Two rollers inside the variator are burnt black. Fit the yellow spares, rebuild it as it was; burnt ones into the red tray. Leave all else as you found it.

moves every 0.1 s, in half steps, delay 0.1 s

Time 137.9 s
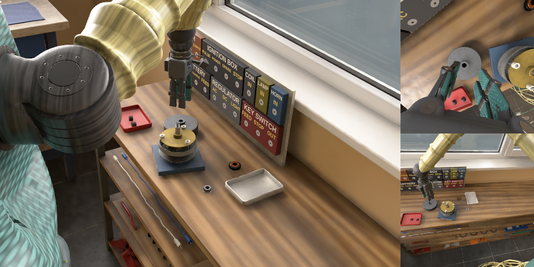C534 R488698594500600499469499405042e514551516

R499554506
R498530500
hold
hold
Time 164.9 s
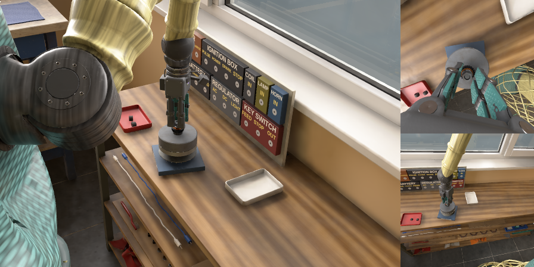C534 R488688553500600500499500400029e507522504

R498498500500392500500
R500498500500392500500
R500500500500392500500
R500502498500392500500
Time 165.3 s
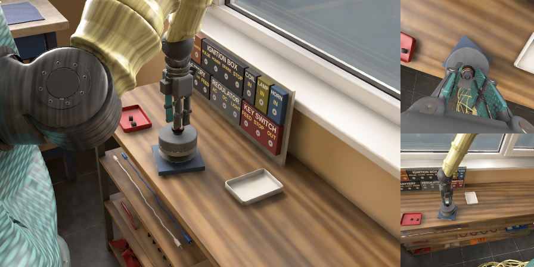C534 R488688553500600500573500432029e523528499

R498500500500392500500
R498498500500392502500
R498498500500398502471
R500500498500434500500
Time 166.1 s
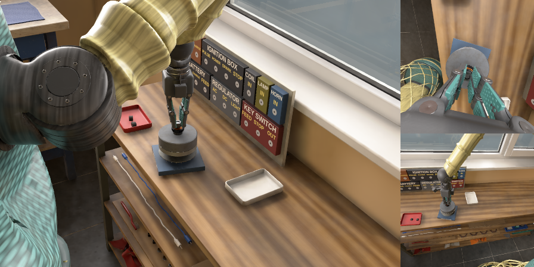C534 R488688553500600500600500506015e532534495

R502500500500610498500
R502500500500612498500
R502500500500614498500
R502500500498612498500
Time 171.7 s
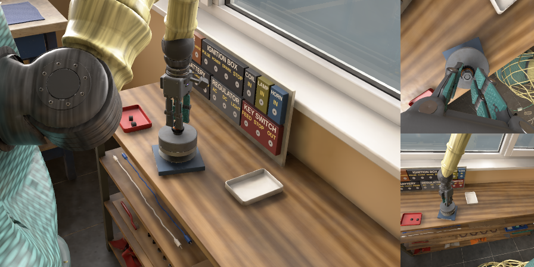C534 R488689552500600500477500403029e504521505

R500500500500392500500
R498500500500392500500
R498500500500392500500
R500500500500392500500
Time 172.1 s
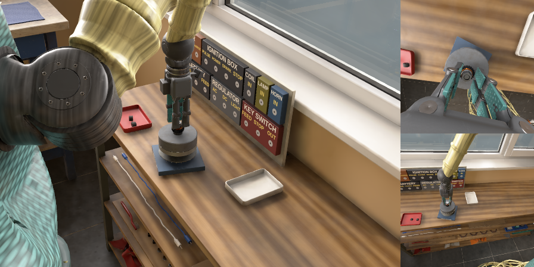C534 R488688553500600500556500417029e519527500

R500500500500392500500
R498500500500392500500
R498500500500392502500
R498500500500396502471
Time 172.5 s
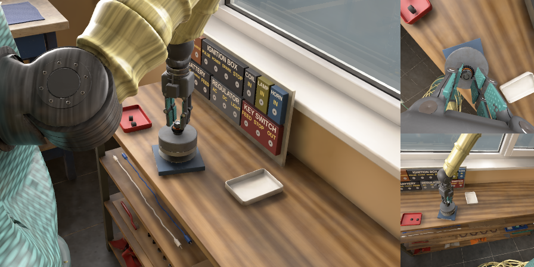C534 R488689553501600500599499485029e532534495

R500500500500430500500
R498500500500476500500
R498498500500532500500
R502498500502580500500e473476511
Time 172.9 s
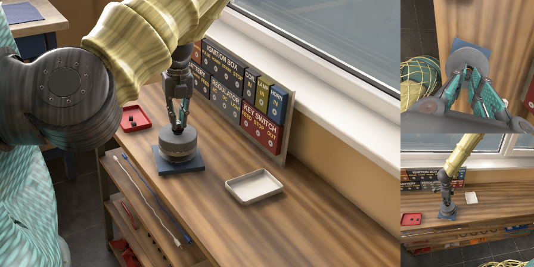C534 R488689553500600500596500526016e535537494

R502498500500604500500
R502498500500612500500
R502498500500614498500
R502498500498612498500e431464524
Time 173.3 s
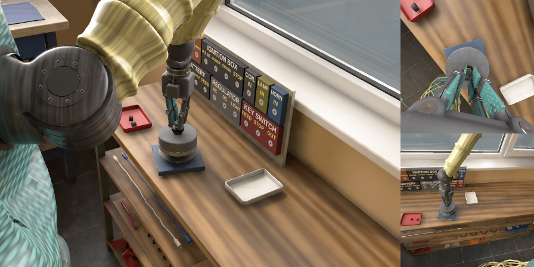C534 R488689553499600500586501449015e524529499

R502498500498612498500
R502498498500612498500
R502498498500612498500
R502498498498614498500
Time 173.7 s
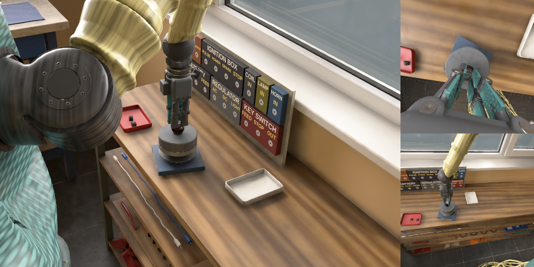C534 R488689552499600501520501402015e509522503

R502498498498614498500
R502498498498612498500
R502498498498612500500
R502496498498612500500
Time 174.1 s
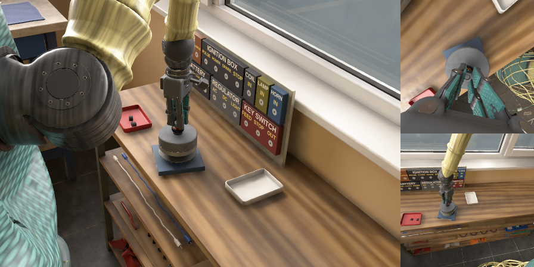C534 R488689552500600501440501420015e495519508

R502496498498612500500
R500496498498612500500
R500496498498612500500
R500496498498612500500
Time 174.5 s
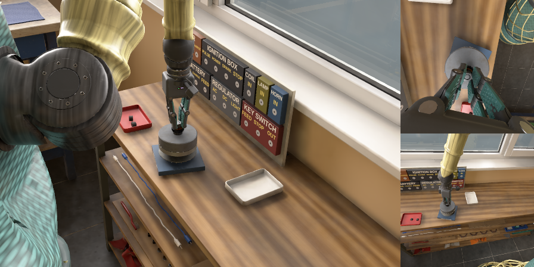C534 R488689552499600501402500480015e486518510

R500496498498612500500
R500496498498612500500
R500496498498612500500
R500496498498612500500
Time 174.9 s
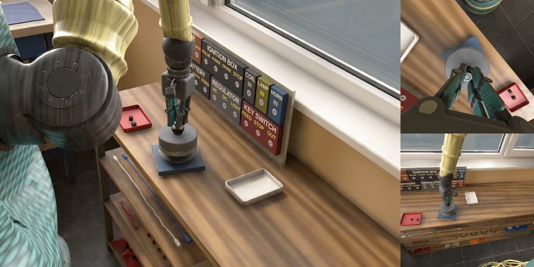C534 R488689552500600501426499568015e473518513

R500496498498612500500
R500496498498612500500
R500496500498612500500
R500496500498612500500
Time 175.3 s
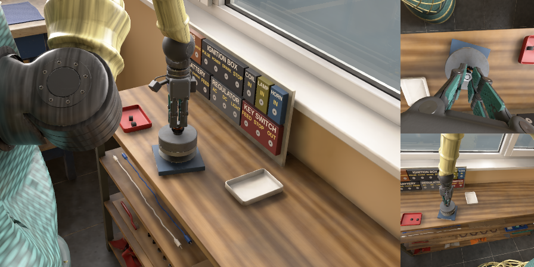C534 R488689552500600501501499600015e461520515

R500496500498612500500
R502496500498612500500
R502496500500610500500
R502496500500606498500
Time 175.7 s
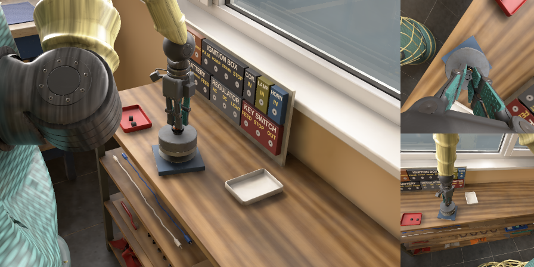C534 R488689552499600500576500565015e445524518

R502496500498572498500
R502496500498528500500
R502496500500506500500
hold
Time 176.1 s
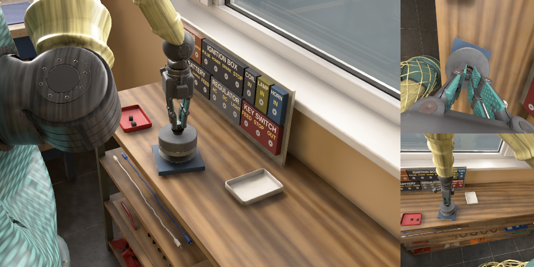C534 R488689552500600500596500527015e438527519

hold
R500500500500500500500
hold
hold
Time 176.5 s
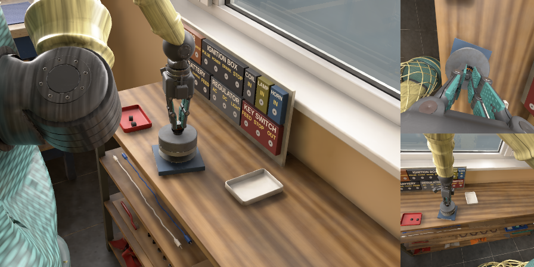C534 R488689552500600500596500527015e438528519

hold
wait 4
R500498500500496500514
R500496500500486498500
R500498500500448498500
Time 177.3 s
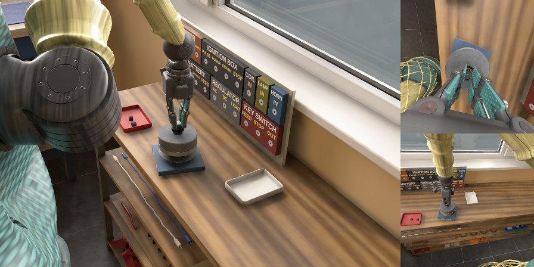C534 R488689552500600500596500529029e438527519

R500500500500410500500
R500500500500394500500
R500500498502392500500
R498498500502392500500
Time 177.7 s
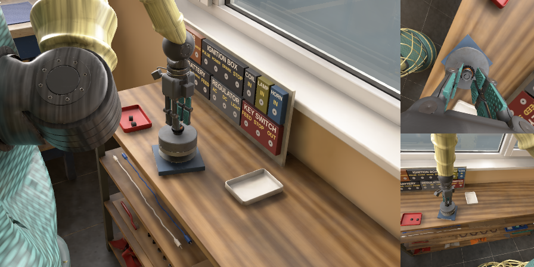C534 R489689552500600500557500582029e453521517

R498498500500392498500
R500498500500392498500
R498500500500392500500
R500500498500392500500
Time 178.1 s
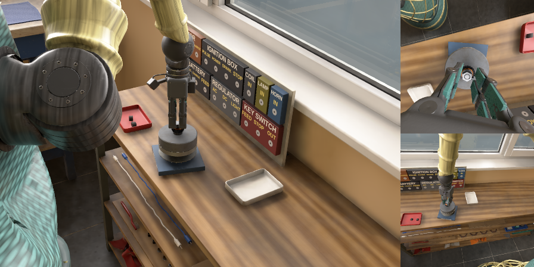C534 R488689552501600501478500598029e467519514

R500500498500392500500
R498498500500392500500
R500498500500392498500
R500500500500392498500
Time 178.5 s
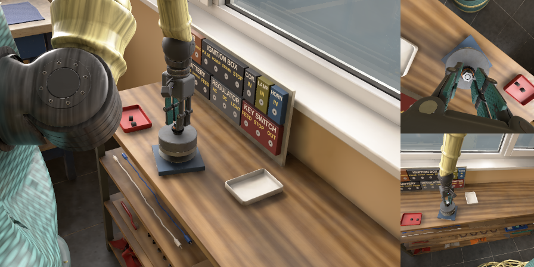C534 R488689552500600500413500549029e478518512

R500500500500392500500
R500500500500392500500
R500500500500392500500
R498500500500392500500
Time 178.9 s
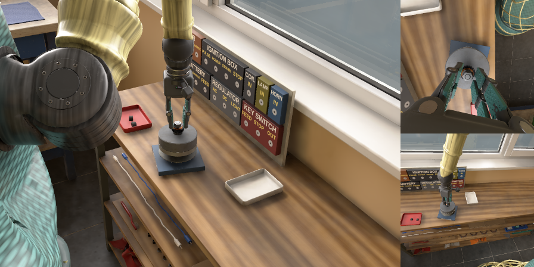C534 R488689552500600500402500479029e486518510

R500498500500392500500
R500498498500392500500
R500500500500392500500
R498500500500392500500
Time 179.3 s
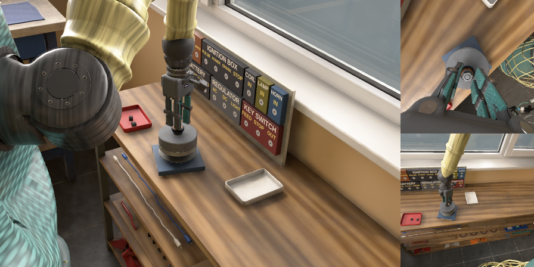C534 R488689552500600500450500413029e498520507

R498500500500392500500
R498500500500392500500
R500500500500392500500
R500500500500392500500
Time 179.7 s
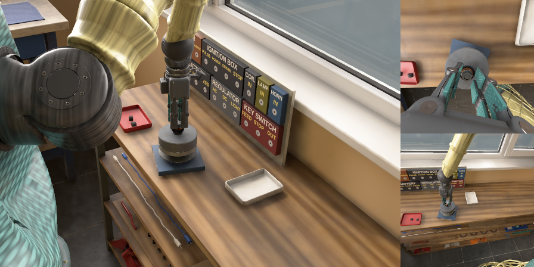C534 R488689553500600500540500408029e516525501

R500500500500392500500
R498500500500392500500
R498500500500392500500
R498498498500392500500
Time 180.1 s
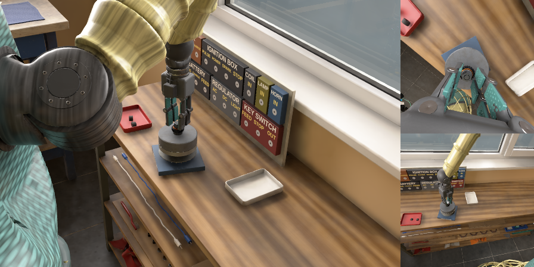C534 R488689553501600500594499467029e529532497

R500500498500398502471e550532478
R500500500500434502500e536526485
R500500500500482500500
R500498500500540498500
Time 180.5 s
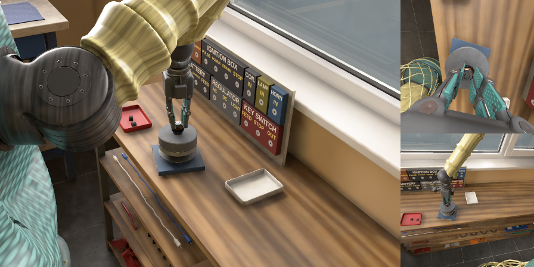C534 R488689553500600500596500526016e536537494

R500498500500586500500e466474513
R500498500500606500500
R500498500500610498500e446466521
R500498500500610498500
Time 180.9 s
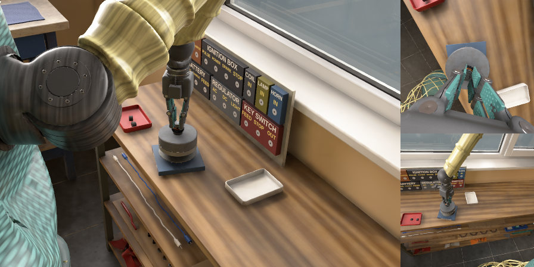C534 R488689553499600500594501465015e528531497

R500498500500610498500
R500498500500608498500
R500498500500608498500
R500498500498608500500
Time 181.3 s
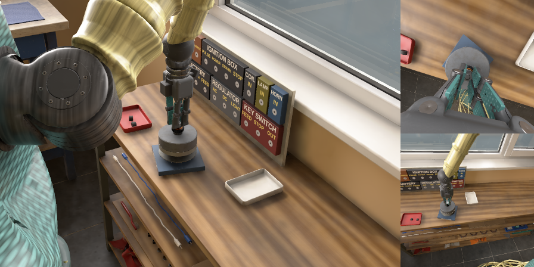C534 R488689552500600501538501407015e513524502

R500498500498608500500
R500498500498608498500
R500498500498608498500
R500498500500608498500
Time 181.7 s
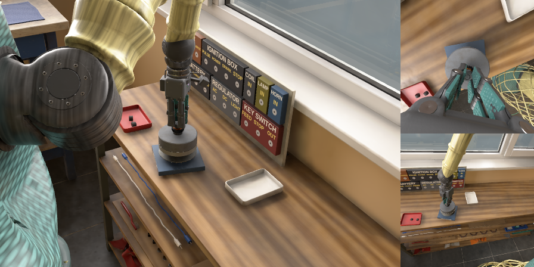C534 R488689552500600500457500410015e499520507

R500498500500608500500
R500498500498606500500
R500498500498606500500
R500498500498608500500
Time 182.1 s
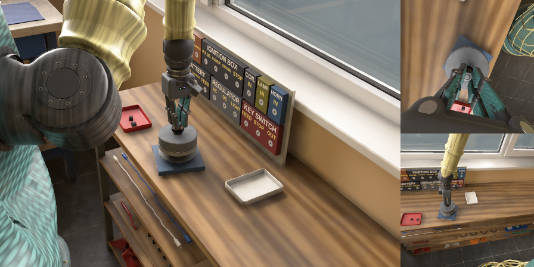C534 R488689552500600500405500470015e487518510

R500498500500608500500
R500498500500606500500
R500498500498606500500
R500498500498608500500
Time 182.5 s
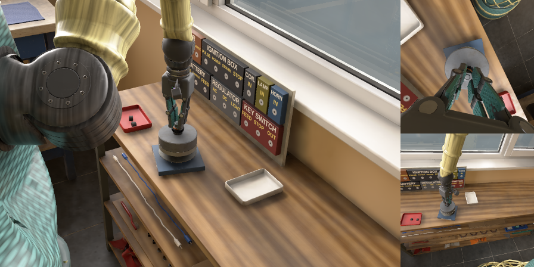C534 R488689552500600501408499540015e479518512

R500498500500608500500
R500498500500606500500
R500498500498608500500
R500498500498608500500
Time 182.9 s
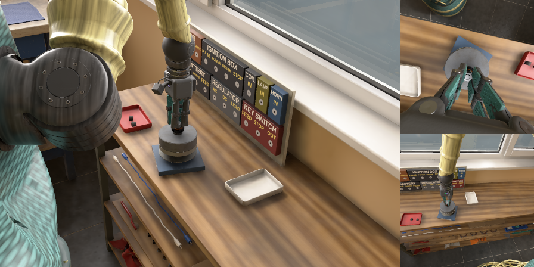C534 R488689552500600501477499597015e465519515

R500498500500606500500
R500498500500606500500
R500498500498608500500
R500498500498608500500
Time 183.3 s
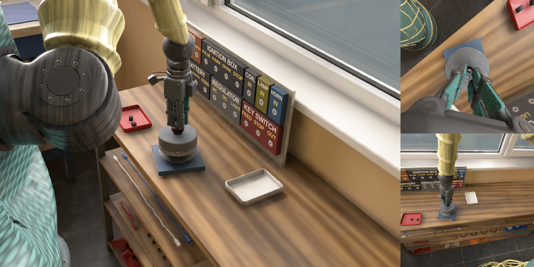C534 R488689552500600501556500583015e451522517

R500498500498606500500
R500498500500606500500
R502498500500600500500
R502498500500564500500
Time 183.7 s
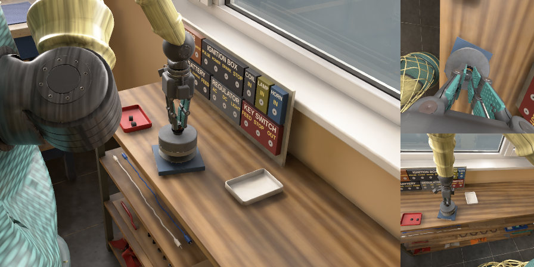C534 R488690552500600501596500527015e439527519

hold
hold
hold
R500496500500502500513
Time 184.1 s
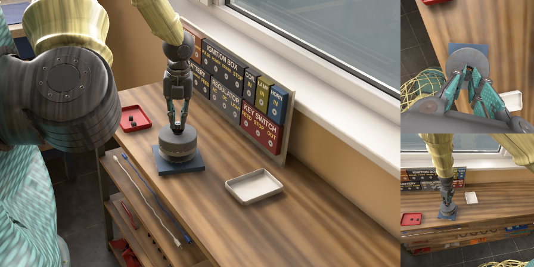C534 R488689552500600501600500499016e434529519

hold
R500496500
R500494498
R500476498
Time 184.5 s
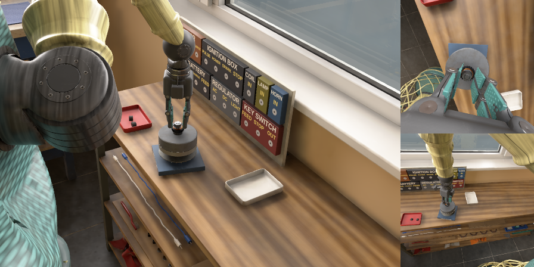C534 R488689552500600501600500498029e434529519

R498452498e491464478
R497428493e492444463
R495414487e498428453
R492420480e505428450
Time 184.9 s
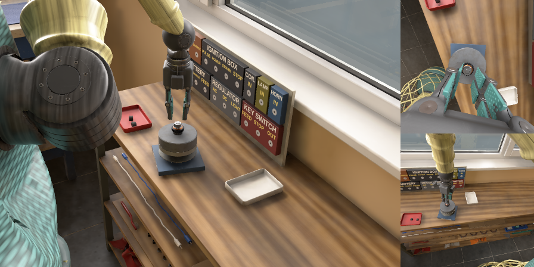C534 R488679552500600501600500498029e433521514

R490436471498500500531e496442454
R489460465e489462465
R489478465e491474476
R492492478e496488489
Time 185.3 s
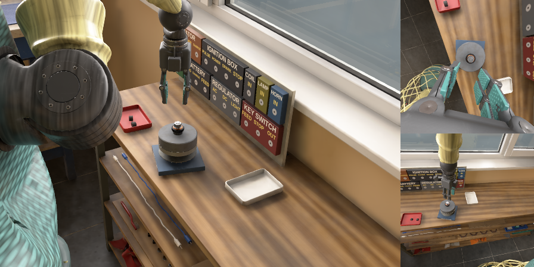C534 R487665546501600501600499498055e432508504

R497498493e498498498
Re498502502
hold
hold
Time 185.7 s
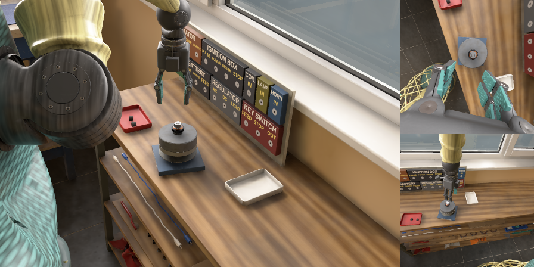C534 R486664543500600500600500498060e431507503

hold
hold
hold
hold
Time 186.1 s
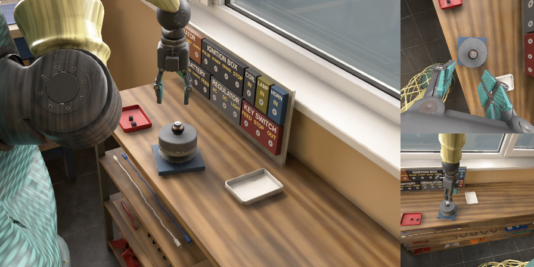C534 R486664543500600500600500498060e431507503

hold
hold
hold
hold
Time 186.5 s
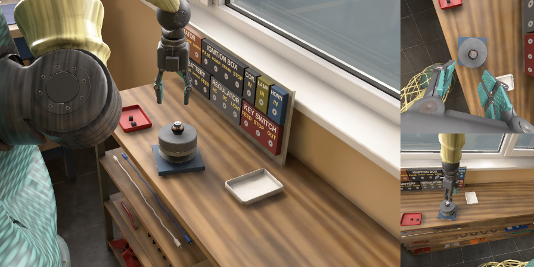C534 R486664543500600500600500498060e431507503

hold
hold
hold
hold
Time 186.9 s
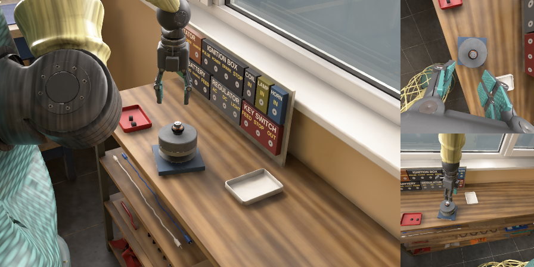C534 R486664543500600500600500498060e431507503

done
